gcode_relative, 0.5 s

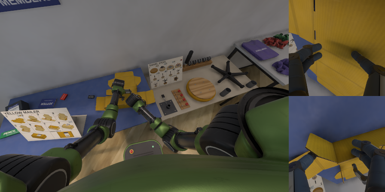R 470 -34 61, 28 16 -95, 15 97 21, 69, tips 0 -44 144, 12 42 145, -12 41 144. L 614 51 36, 16 -42 -89, -8 90 -44, 67, tips 0 42 143, 12 -42 144, -12 -42 144. Base. Camera 94 -13 903, 48 -10 -87, -20 -98 0

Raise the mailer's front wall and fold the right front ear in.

T1 G91 G1 X-16.9 Y4.0 Z6.4 A1.1 B-0.8 C20.3 S32.1
T1 M100 (thumb) 0.0 25.1 -6.7
T1 M100 (index) 0.0 -18.0 -4.0
T1 M100 (middle) 0.0 -16.6 -4.2
T2 G91 G1 X0.0 Y0.0 Z0.0 A0.0 B0.0 C0.0 S79.1
T2 M100 (thumb) 0.0 1.3 0.0
